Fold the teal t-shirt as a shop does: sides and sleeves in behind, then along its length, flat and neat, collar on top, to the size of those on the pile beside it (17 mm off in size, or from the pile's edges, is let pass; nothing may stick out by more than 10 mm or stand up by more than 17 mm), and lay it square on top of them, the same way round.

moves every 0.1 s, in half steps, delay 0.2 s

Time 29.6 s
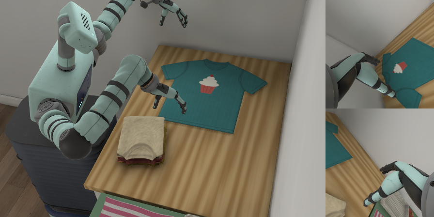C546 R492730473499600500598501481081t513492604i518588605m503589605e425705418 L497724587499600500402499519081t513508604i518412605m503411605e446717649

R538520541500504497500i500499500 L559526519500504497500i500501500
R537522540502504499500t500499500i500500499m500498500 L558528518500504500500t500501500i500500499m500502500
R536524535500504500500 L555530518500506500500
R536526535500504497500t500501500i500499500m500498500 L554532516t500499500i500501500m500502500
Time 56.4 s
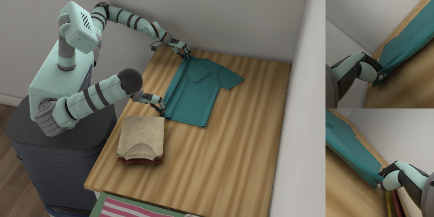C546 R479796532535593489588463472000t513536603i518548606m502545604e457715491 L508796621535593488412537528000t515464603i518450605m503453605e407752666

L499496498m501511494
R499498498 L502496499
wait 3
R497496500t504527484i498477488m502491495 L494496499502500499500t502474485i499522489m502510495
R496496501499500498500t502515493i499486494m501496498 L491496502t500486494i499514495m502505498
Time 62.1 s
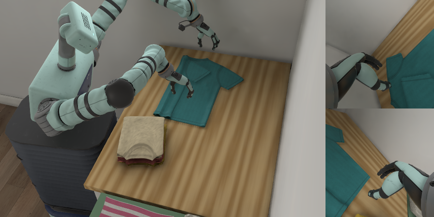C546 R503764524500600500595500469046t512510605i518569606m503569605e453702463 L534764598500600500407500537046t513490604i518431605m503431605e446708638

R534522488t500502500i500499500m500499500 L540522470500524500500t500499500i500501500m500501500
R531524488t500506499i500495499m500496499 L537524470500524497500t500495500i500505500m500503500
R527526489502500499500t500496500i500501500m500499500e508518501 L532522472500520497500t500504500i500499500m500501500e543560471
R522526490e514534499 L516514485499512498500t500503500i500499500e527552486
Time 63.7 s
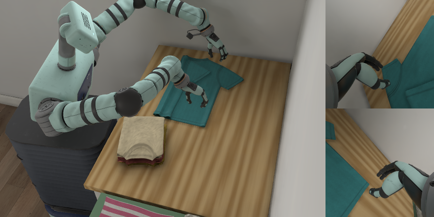C546 R516774520500600500595500469038t513514604i518565605m503565605e457712463 L542774591505600498418505558037t513486604i518436605m503435605e455716634

L436512523493486491500m500501500
L436512523494488489500
L436514523493488488500
L439514523493486488500
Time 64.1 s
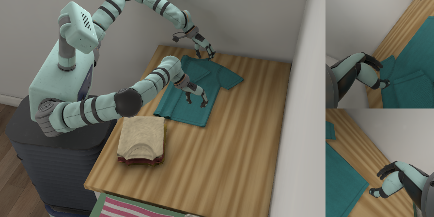C546 R516774520500600500595500469038t513514604i518565605m503565605e457712463 L528777596513599493414515548037t513486604i518436605m503436605e442713646

L443514525494486487500
L450514527496488485500
L457512527494488487500
L466510522496490488500
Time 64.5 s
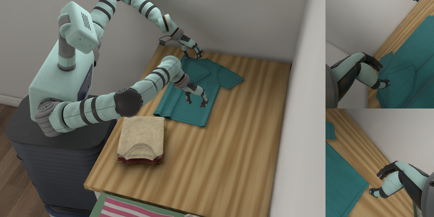C546 R516774520500600500595500469038t513514604i518565605m503565605e457712463 L516781602524597490411526538037t513485604i518436605m503436605e428721657

L473508517498492491500
L479504512498494494500e476512509
L483502508499496496500e484506505
hold
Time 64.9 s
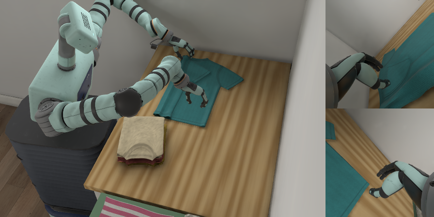C546 R516774520500600500595500469038t513514604i518565605m503565605e457712463 L508784607534593489412536530037t513485604i518436605m503436605e417730663

hold
hold
L497496500
Le502518503
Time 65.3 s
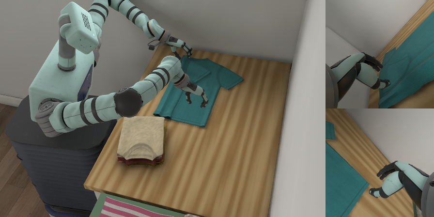C546 R516774520500600500595500469038t513514604i518565605m503565605e458712463 L506784608536593489412537528037t513485604i518436605m503436605e414731664

Le496540508
R497498500 L497494500e493550508
Le497562505
Le493574503
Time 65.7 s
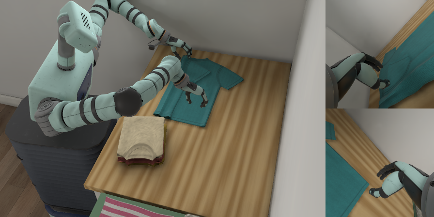C546 R516774520500600500595500469038t513514604i518565605m503565605e457712463 L506784609536593489412537528037t513485604i518436605m503436605e413735665

Le496580498
Le499582493
L499496498e502552493
Le503518498
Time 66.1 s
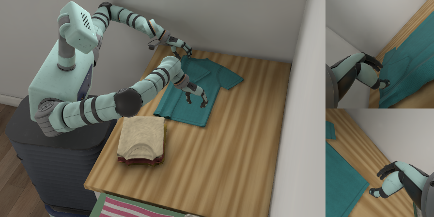C546 R516774520500600500595500469038t513514604i518565605m503565605e458712463 L506784609536593489412537528037t513485604i518436605m503436605e411752665

L496496498499500498500
hold
hold
R499500498 L508496494500502500500
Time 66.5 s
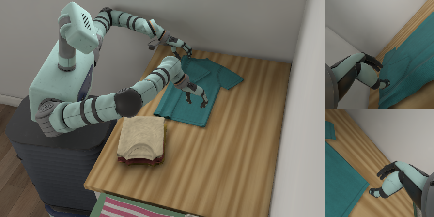C546 R516774520500600500595500469038t513514604i518565605m503565605e458712463 L506784608536593489412538528037t513485604i518436605m503436605e411759665

R500504497 L517496486501504502500
R502508496 L528496480500506503500
R503510495t500501500 L537494476500510503500
R505512496 L547494473502512503500
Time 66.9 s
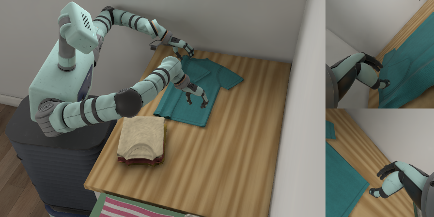C546 R516775520500600500595500469038t513514604i518565605m503565605e458713463 L509784606535593488412537530037t513485604i518436605m503436605e414758664

R505514496t500500501 L552494469504514505500e570476482
R505516496t500504500i500498500m500499500 L555494469502514506500e571496477
R505516496t500501500i500499500 L556494471502516506500e570514472
R505516496t500504499i500498500m500499500 L556496471503518507500e572528465
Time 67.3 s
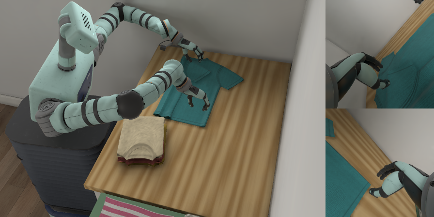C546 R518779520500600500595500469038t513514605i518564605m503564605e459715463 L521784600530594486414533539037t513485604i518436605m503436605e427751662

R505514496t499500500i500501500m500501500 L557496469506518508500
R505514496t500499500i500500501m500499500 L559496468506520508500
R503516495i500501500m500501500 L560496470506522508500
R503516495t500499500i500499500m500499500 L559498471507522509500
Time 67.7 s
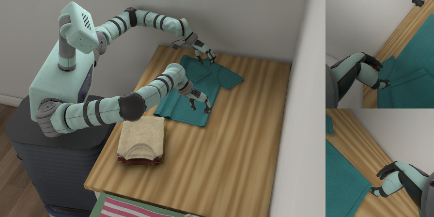C546 R520783519500600500595500469034t513517604i518563605m503564605e460718464 L534785594522597486418526552037t513485604i518436605m503436605e443755655

R505514496m500499500 L557500469509522511500
R505514496t500504500i500497500m500499500 L555502469510520510500
R505516496501502502500t500501500i500499500m500499500 L552504472510518510500
R503514498t500504500i500497500m500499500 L547512475512516508500
